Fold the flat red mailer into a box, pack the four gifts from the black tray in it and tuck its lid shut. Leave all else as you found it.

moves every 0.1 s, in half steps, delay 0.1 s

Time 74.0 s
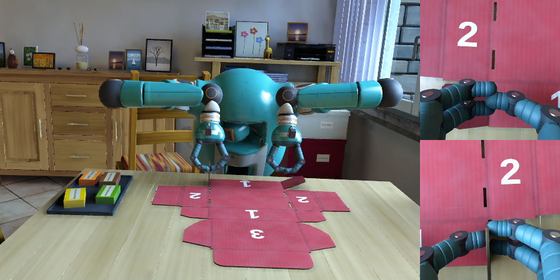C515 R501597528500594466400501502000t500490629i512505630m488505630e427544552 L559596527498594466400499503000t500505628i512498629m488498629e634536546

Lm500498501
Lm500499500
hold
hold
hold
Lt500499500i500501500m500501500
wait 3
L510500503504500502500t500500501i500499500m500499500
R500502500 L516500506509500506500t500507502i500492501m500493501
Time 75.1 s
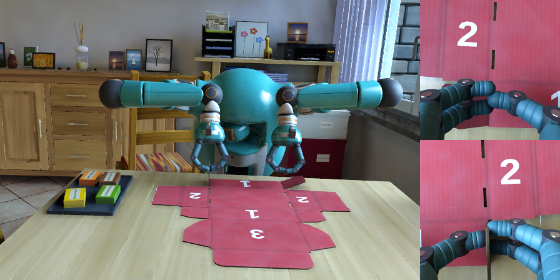C515 R501597528500594466400501502000t500490629i512505630m488505630e427544552 L559597528498594467400499503000t500506628i512497630m488497630e635536547

R500504500 L522500507513500508500t500516501i500482501m500482501
R500506500 L523500508514500510500t500520501i500479501m500479501
R500506500 L524500510517500510500t500515500i500483500m500483500
L526498509517500510500
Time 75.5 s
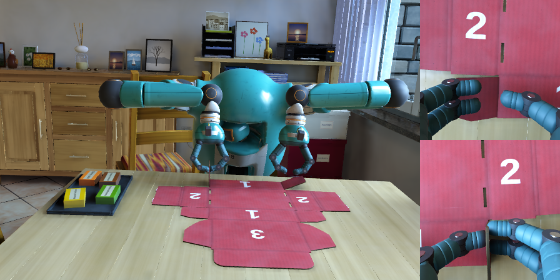C515 R501597528500594466400501502000t500490629i512505630m488505630e427545552 L564597530491597477400492502030t500525630i512477631m488477631e643537552

L525498507515500511500
L525500507515500511500
L525502507516502508500
L523506505516502508500
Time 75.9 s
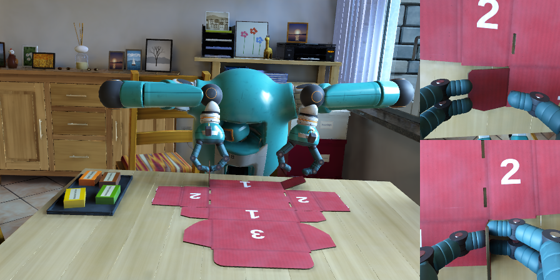C515 R501597528500594466400501502000t500490629i512505630m488505630e427545552 L569596532484598489401484501037t500528630i512473631m488473631e650537559

L517512503514502510500
L513518501513502511500
L509522499510502510500
L504524499509500509500
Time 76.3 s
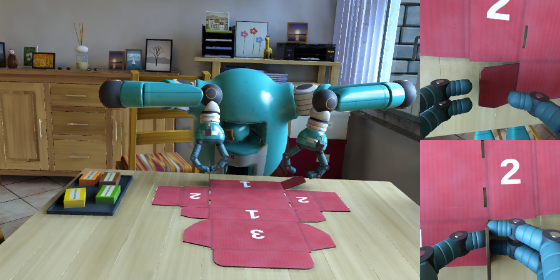C515 R501597528500594466400501502000t500490629i512505630m488505630e427545552 L572599533477597497403477501038t500528630i512473631m488473631e653538563

L497528500505500507500
L488526501502500506500
L478518501
L468504500499500498500
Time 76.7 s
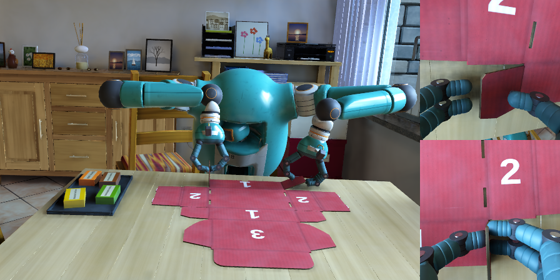C515 R501597528500594466400501502000t500490629i512505630m488505630e427545552 L570605533472596501404472500038t500528630i512473631m488473631e654542563

L466490500499500491500
L467478499499500488500
L467472499
L466470500500500497500e466484473
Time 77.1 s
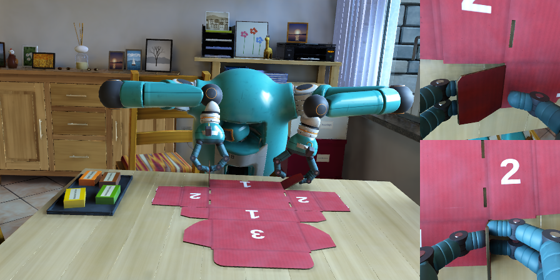C515 R501597528500594466400501502000t500490629i512505630m488505630e427545552 L563601533478598500402478501038t500528630i512473631m488473631e647541555

Rt500514492i500488492m500487492 L463474500
L458480500
L457486501
L456492500
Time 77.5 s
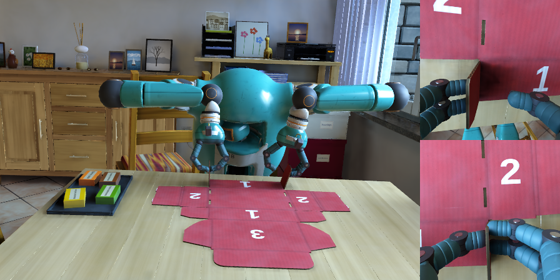C515 R501597528500594466400501502000t500490629i512505630m488505630e427544552 L554596533478598500402478501038t500528630i512473631m488473631e640539549

L456500500
L456510500i500501500
L463522500m500501499
L471532501
